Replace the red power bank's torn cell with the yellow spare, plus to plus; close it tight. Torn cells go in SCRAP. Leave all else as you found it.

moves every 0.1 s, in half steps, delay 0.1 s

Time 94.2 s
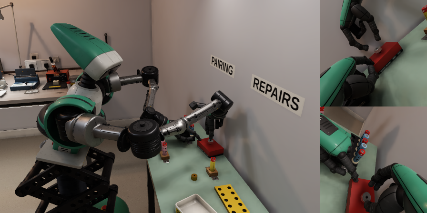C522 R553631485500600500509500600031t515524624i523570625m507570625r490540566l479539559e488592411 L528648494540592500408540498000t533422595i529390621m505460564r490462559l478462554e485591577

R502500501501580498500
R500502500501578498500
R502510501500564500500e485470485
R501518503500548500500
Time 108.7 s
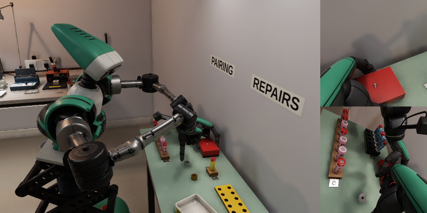C522 R524632457500600500532500595068t515490623i515603625m506544575r490540566l479539560e456592379 L550644483508588454401500483066t516493625i524412625m507412625r490457556l478458551e484601579

Rt500511500
Rt500511500i500492499
Rt500514500i500490499
Rt500512500i500490500
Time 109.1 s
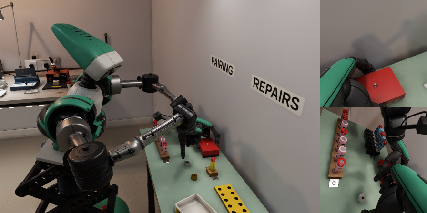C522 R524632457500600500532500595043t515509624i515589626m506544575r490540566l479539560e456592379 L550644483508588454401500483066t516493625i524412625m507412625r490457556l478458551e484601579

Rt500510500i500488500
Rt500508500i500488500
Rt500507500i500488500
Rt500502499i500496499m500500499
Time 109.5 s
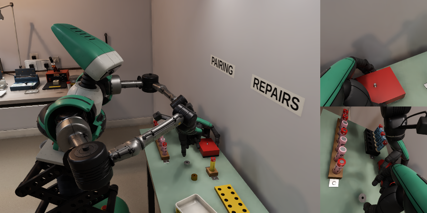C522 R524632457500600500532500595022t515522624i515575625m506544574r490540566l479539560e456592379 L550644483508588454401500483066t516493625i524412625m507412625r490457556l478458551e484601579

Rt501499500i500499500m501500500
Rt501500500i500498500
Rt501507499i501492499m500500499r500500499l500500499
Rt500501500i500499500m499500500r499500500l501500500
Rt500502500i500498500 Lt499482499i500510500
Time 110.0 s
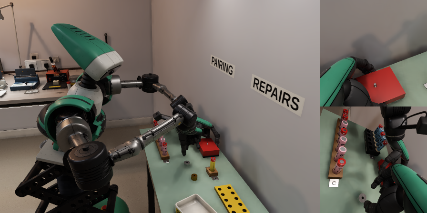C522 R524632457500600500532500595015t516526624i516567625m507544574r490540566l478539560e456592379 L550644483508588454401500483066t516493625i524412625m507412625r490457556l478458551e484601579

Rt500507499i500494499m500500499r500500499l500500499
Rt500501500i500498500m501500500r501500500l500499500
R500490500t499498500i499502500m500500501 L500496500
R502470501500504500500m500500501r500500501l500500501e503484503 L500492500
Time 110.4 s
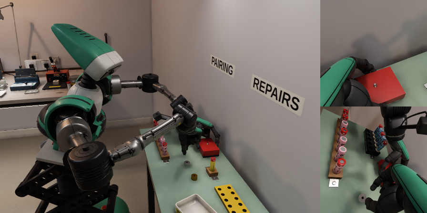C522 R524632457500600500532500595007t516531623i516562624m506544573r490540565l479539559e456592379 L550644483508588454401500483066t516493625i524412625m507412625r490457556l478458551e484601579

R508464506502512501500 L498484499
R520478510505522504500 L497476501
R526496511505530504500 L497464501e499478502
R528504510505534504500 L500444500e500468500
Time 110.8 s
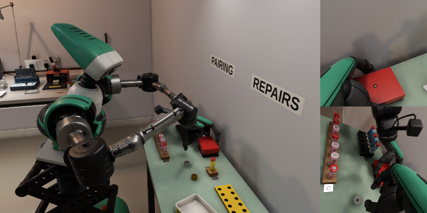C522 R526626459498600502541499591013t515527624i515567625m506544574r490540566l478539560e457589379 L550641483508588454401500483066t514493625i524412626m507412625r490457556l478458551e484600579

R528504510505534504500 L495430511t502481499i499509500m499509499e496468509
R528506510506532502500 L488434530498500499500e488474528
R528504512506532502500 L481450555496498498500e476482553
R528504512505532504500 L473474580496498498500e462496575
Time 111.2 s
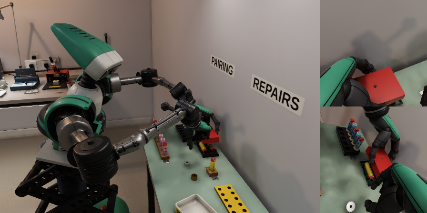C522 R532627461496600507562497578014t515527624i515567625m506544574r490540566l478539560e460589381 L549628486508588453401500483066t514493625i524412625m506412625r490457556l478458551e483593582

R528504512505532504500 L467490595496498500500e449506587
R528506512506534502500 L466498598494500500500e438510587
R528504510506534502500 L466498596494500500500e430508584
R528504510505532504500 L466498596496498500500e424506579
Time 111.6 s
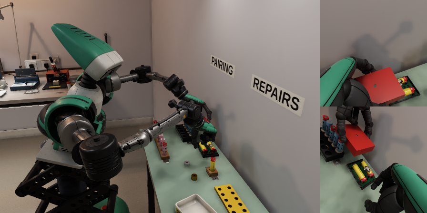C522 R539628463494599512580497560014t515527624i515567625m506544574r490540566l478539560e462588383 L543624505510586450402501481066t515493625i524412625m506412625r490457556l478458551e472593600

R528504510505532504500 L475498576
R528504512503534503500 L487498536
R527506509505534504500
R527506507506532502500
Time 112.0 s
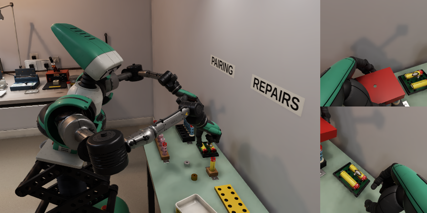C522 R545630466494598517592499539014t515527624i515567625m506544574r490540566l478539560e467587386 L537624521511585448402500480066t515493625i524412625m506412625r490457556l478458551e461594612

R525506508504528502500
R518502508504522502500 Lt503481499
R510500506502514501500 L500498500498500499500
R504500502500506500500
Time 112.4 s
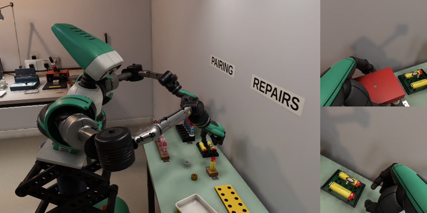C522 R550631468496597522598500519014t515527624i515567625m506544574r490540566l478539560e470586389 L537624520510585448402500481066t515493625i524412625m506412625r490457556l478458551e461594611

R500500500500502500500
hold
hold
R505504519 Lt500481498
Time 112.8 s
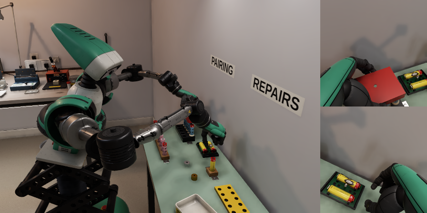C522 R551631468496597522599500516014t515527624i515567625m506544574r490540566l478539560e471586390 L537624520510585448402500481066t516493625i524412625m506412625r490457556l478458551e461595612

R512508540e527492529
R519516558e537490541 L499500502
R521522565500502500500
R513534547
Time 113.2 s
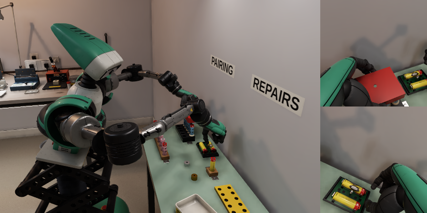C522 R553633476496597522599500516014t515527624i515567625m506544574r490540566l478539560e476585395 L537624520510585448402500481066t516493624i524412625m506412625r490457556l478458551e460594612

R507542520
R501540503
R500530500
R500516500
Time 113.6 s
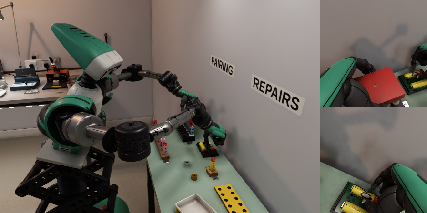C522 R555641482496597523599501516014t515527624i515567625m506544574r490540566l478539560e480588400 L537624520510585448402500481066t516493624i524412625m506412625r490457556l478458551e460594612

R498506499
R498500499
hold
hold
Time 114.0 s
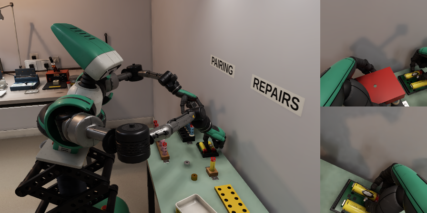C522 R555644482496597523599501516014t515527624i515567625m506544574r490540566l478539560e480589400 L537624520510585448402500481066t516493624i524412625m506412625r490457556l478458551e460594612

hold
hold
R500498500
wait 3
Rt500504500i500497500
hold
Ri500497500
Rt500503500i500496500
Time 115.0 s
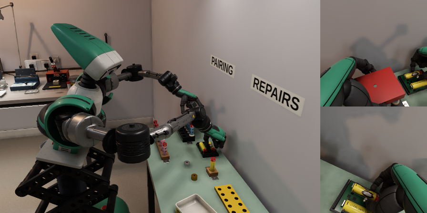C522 R555644482496597523599501516009t515530624i515565625m506544574r490540566l478539560e480588400 L537624520510585448402500481066t516493624i524412625m506412625r490457556l478458551e460594612

hold
Rt500503500i500496500
Rt500498500i500496500
Rt500501500i500498500
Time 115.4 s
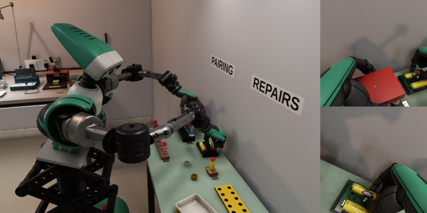C522 R555643482496597523599501516006t515532624i515562625m506544574r490540566l478539560e480588400 L537624520510585448402500481066t516493624i524412625m506412625r490457556l478458551e460594612

Rt501508498i501493498m500500498r500500498l501500498
Rt501515496i502487495m500500497r500500497l501500497
R498496499t502516495i503485494m500500497
R498494499t502516495i503484494m500500497r500500497l501500497
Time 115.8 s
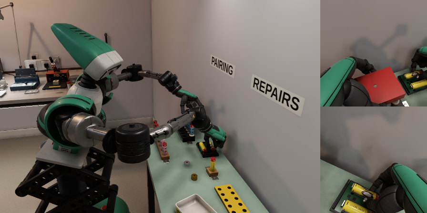C522 R555643482496597523599501516004t515532624i516559625m506544572r490540564l479539558e480588400 L537624520510585448402500481066t516493624i524412625m506412625r490457556l478458551e460594612

R500490500m500500497r500500497
R498488499t501510497i501492497m500500497l500500498
R498488499t499500500i499500500m500500497r500500497l500500498
R500484500i499502501r500501498l500501499
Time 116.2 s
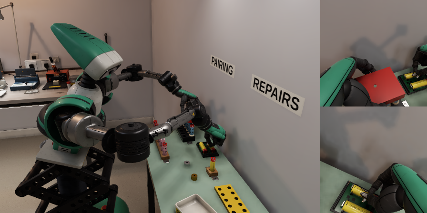C522 R555641482496597523599501516000t516541622i517552623m506544568r490540561l479539555e480588400 L537624520510585448402500481066t516493624i524412625m506412625r490457556l478458551e460594612

R500484500t500501500i500500501r499502499l500501499
R499490502t499499502i499503502m500500507r500500507l500500505
Ri500501502e498492499
Rt500500502i500500502
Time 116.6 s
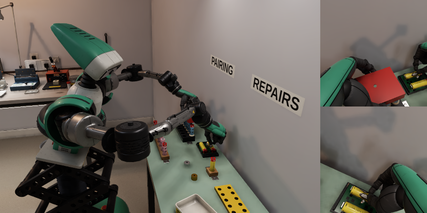C522 R555639483496597523599501516000t515539623i516555625m507543571r490540563l479540557e480587400 L537624520510585448402500481066t516493624i524412625m506412625r490457556l478458551e460594612

Rt500503501i500497501
Rt500505500i500495499
Rt501505499i501493498r500500499
Rt501512495i502487495m500500497r500500497l500500498 Lt500482499m500509499
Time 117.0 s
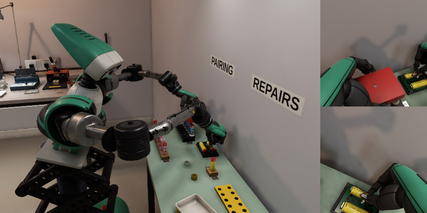C522 R555639483496597523599501516000t515541625i516552626m506544574r491540566l479539559e480586400 L537624520510585448402500481066t516493624i524412625m506412625r490457556l478458551e460595612

Rt501512495i502487495r500500498
R499496497t501504498i501495498m500500498l500500499
R500494496499500497500t500491500i499509500m500499501r499500501l500500501
Rt500485500i498516500m500500503r499500502l500500502
R499498497500500500500
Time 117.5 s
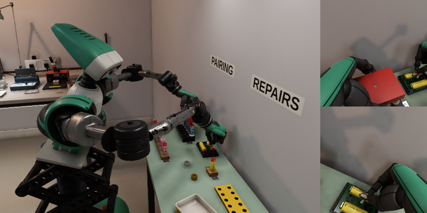C522 R555638482497597522599500516000t515540624i517552625m507544572r490540564l479539558e480586399 L537624520510585448402500481066t515493624i524412625m506412625r490457556l478458551e460595612

hold
hold
R500500500
R500504500
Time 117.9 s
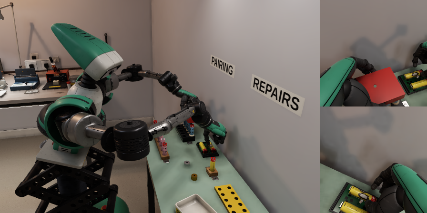C522 R555638482497597522599500516014t515527624i515567625m507544575r490540566l478539559e480586399 L537624520510585448402500481066t515493624i524412625m506412625r490457556l478458551e460595612

R500510500
R500516500
R500520500
R499522502
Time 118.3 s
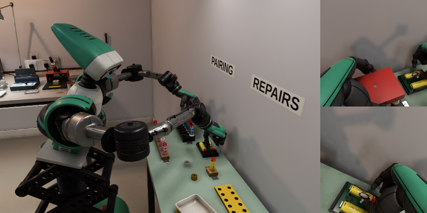C522 R555640482497597522599500516014t515526624i515567625m507544575r490540566l478539559e480587399 L537624520510585448402500481066t515493624i524412625m506412625r490457556l478458551e460595612

R499518502
R500512500t500501500
hold
hold
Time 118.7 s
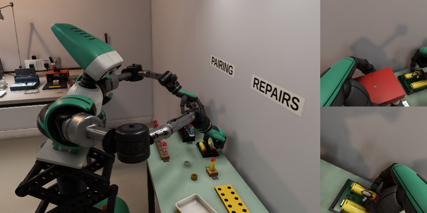C522 R555644482496597522599500516014t515526624i515567625m507544575r490540566l478539559e480589399 L537624520510585448402500481066t515493624i524412625m506412625r490457556l478458551e460595612

hold
Rt500503500i500497500
Rt500504500i500496500
Ri500496500
Rt500503500i500495500
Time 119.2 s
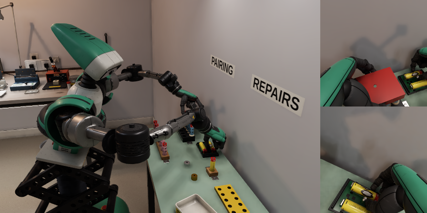C522 R555644482497597522599500516010t515530624i515564625m507544574r490540566l478539559e480589399 L537624520510585448402500481066t515493624i524412625m506412625r490457556l478458551e460595612

Rt500503500i500495500
Rt500499500i501495500 Lt502481499i499510500
Rt500502499i500498499
Rt501510497i502490496m500499498r500501498l501500499
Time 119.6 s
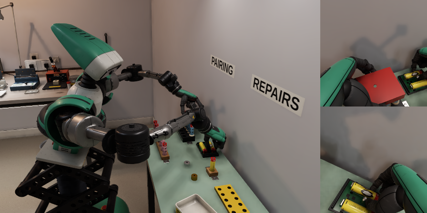C522 R555644482497597522599500516008t515530624i515561626m507544574r490540566l478539559e480589399 L537624520510585448402500481066t515493624i524412625m506412625r490457556l478458551e460595612

Rt502518495i503484494m500500497r500500497l501500497
Rt502520494i503482493
Rm500500497r500500497
Ri503482493m500500497r500500497l501500498
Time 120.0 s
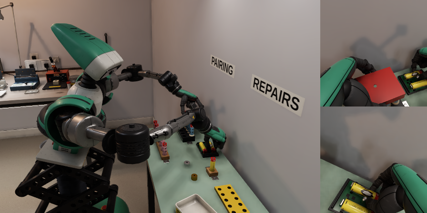C522 R555644482497597522599500516005t515532624i516559625m507544572r490540563l479540557e480589399 L537624520510585448402500481066t516493624i523412625m506412625r490457556l478458551e460595612

Rm500500497l501500498
Rm500500497r500500497l500500498
Rm500500497l500500498
hold
Rm500500497r500501497l500501498
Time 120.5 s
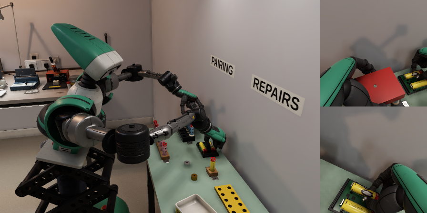C522 R555644482497597522599500516005t515532624i516559625m507544567r490540560l479540554e480589399 L537624520510585448402500481066t516493624i523412625m506412625r490457556l478458551e460595612

R497494501
R497490501m500500497l500501498
R500486500
R500484500m500501498r500501499l500501499
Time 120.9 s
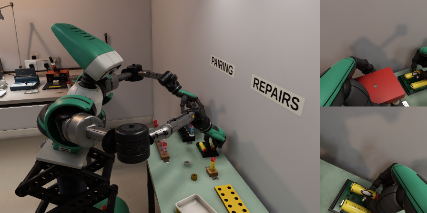C522 R555643482497597522599500516005t515532624i516559625m507544564r490541557l478541552e480588399 L537624520510585448402500481066t516493624i523412625m506412625r490457556l478458551e460595612

R500480500
R498480499
Rt503519493r500502499
hold
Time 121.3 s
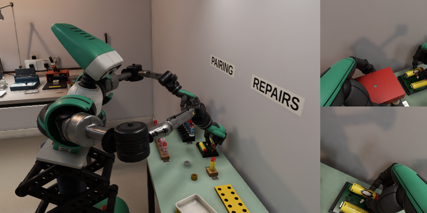C522 R555639482497597522599500516005t515532624i516559625m507545563r490541556l478542551e480587399 L537624520510585448402500481066t516493624i523412625m506412625r490457556l478458551e460595612

hold
R500482500
R498462499e497480501
R494444489502498501500
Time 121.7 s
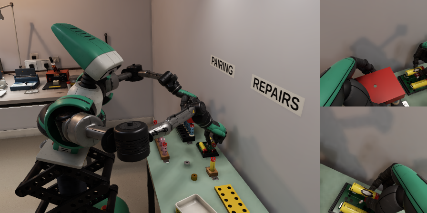C522 R555637482497597522599500516005t515533624i516560625m507545563r490543556l478542551e480587399 L537624520510585448402500481066t516493624i523412625m506412625r490457556l478458551e460595612

R488438471506494502500
R482454440513488505500
R472478412518482508500
R469492398521480507500
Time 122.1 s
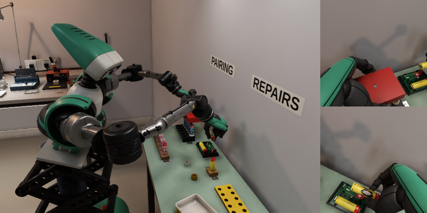C522 R552626473493596528598501522005t516533624i516560625m507545563r490543556l478542551e474585393 L537624520510585448402500481066t516493624i523412625m506412625r490457556l478458551e460595612

R469494398523480507500
R468496400520480508500e435522453
R468496400519478506500e440518462
R468500400516476504500e451514473 Lt500481499
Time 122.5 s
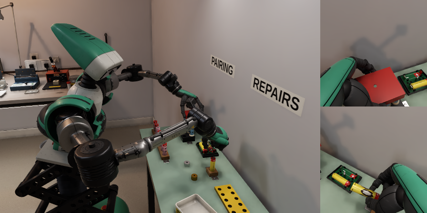C522 R545625451484590540593501536005t516533624i516560625m507545563r490543556l478542551e459591380 L537624520510585448402500481066t516493624i523412625m506412625r490457556l478458551e460595612

R468504400508472501500
R468504404502470496500
R467514408496468494500
R471512414490468492500
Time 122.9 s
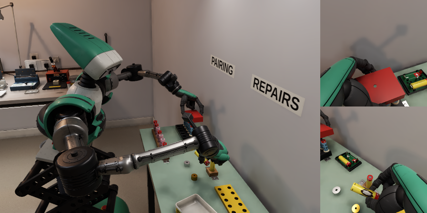C522 R538626429477589540584498554005t516533624i516560625m507545563r490543556l478542551e450594375 L537624520510585448402500481066t515493625i523412625m506412625r490457556l478458551e460594612

R473514419487468490500
R474514422487468490500
R471514423488468488500
R471514423488470488500
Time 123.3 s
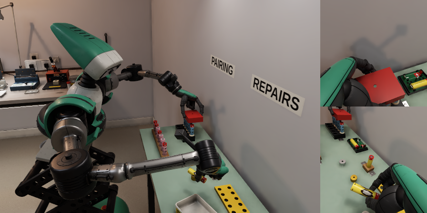C522 R532629411476593526569497572005t516533624i516560625m507545563r490543556l478542551e447595374 L537624520510585448402500481066t515493625i523412625m506412625r490457556l478458551e460594612

R474512426488470488500
R480510440489476491500
R485508457492482494500
R492504477
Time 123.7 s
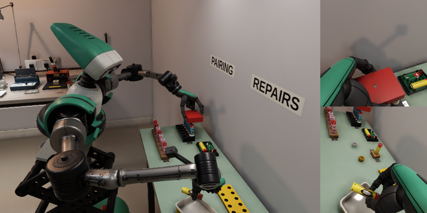C522 R527632396480597514553499584005t516533624i516560625m507545563r490543556l478542551e444595373 L537624520510585448402500481066t515493625i523412625m506412625r490457556l478458551e460594612

R496500494
hold
hold
R500522500500498500500
R500546500t503518494 Lt502481499
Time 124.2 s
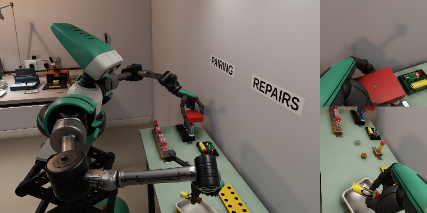C522 R526633394480597512551500586005t516533624i516560625m507545563r490543556l478542551e444595373 L537624520510585448402500481066t515493625i523412625m506412625r490457556l478458551e460594612

R500552500
R500546500
R500534500
R498524499
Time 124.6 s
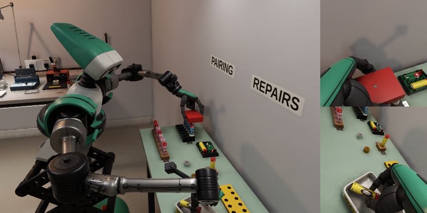C522 R526643394480597512551500586005t516533624i516560625m507545563r490543556l478542551e444597373 L537624520510585448402500481066t515493625i523412625m506412625r490457556l478458551e460594612

R500512500
hold
hold
hold
